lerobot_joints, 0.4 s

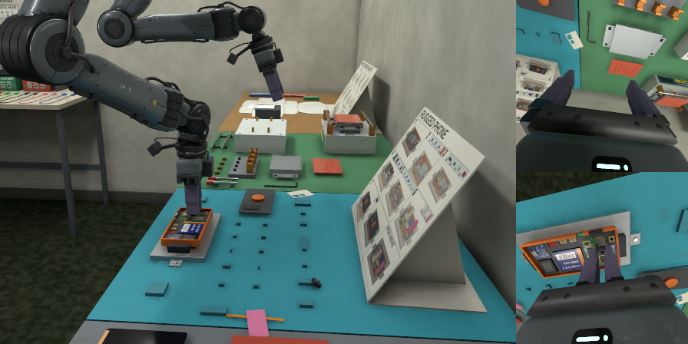R joints -20 30 -58 105 8 -69 56, 102 -100 49, 0 1 -100, 1 100 1, 15. L joints -41 -3 3 139 -8 -79 3, 276 248 257, 34 0 -94, 0 100 0, 94. Torso joints 743. Base. Camera 313 -1079 458, -6 95 -31, 100 7 1
{"right_j1.pos": -20.5, "right_j2.pos": 29.8, "right_j3.pos": -58.0, "right_j4.pos": 105.2, "right_j5.pos": 7.6, "right_j6.pos": -69.2, "right_j7.pos": 55.8, "right_grip.pos": 16, "left_j1.pos": -40.5, "left_j2.pos": -2.9, "left_j3.pos": 3.3, "left_j4.pos": 139.4, "left_j5.pos": -7.7, "left_j6.pos": -78.6, "left_j7.pos": 3.2, "left_grip.pos": 100, "t1.pos": 743.4, "forward.pos": 0.0, "left.pos": 0.0, "turn_left.pos": 0.0}

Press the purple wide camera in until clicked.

{"right_j1.pos": -21.7, "right_j2.pos": 30.8, "right_j3.pos": -56.4, "right_j4.pos": 105.7, "right_j5.pos": 6.6, "right_j6.pos": -68.2, "right_j7.pos": 55.8, "right_grip.pos": 16, "left_j1.pos": -40.5, "left_j2.pos": -3.2, "left_j3.pos": 3.5, "left_j4.pos": 139.4, "left_j5.pos": -7.8, "left_j6.pos": -78.6, "left_j7.pos": 2.9, "left_grip.pos": 100, "t1.pos": 743.4, "forward.pos": 0.0, "left.pos": 0.1, "turn_left.pos": 0.0}
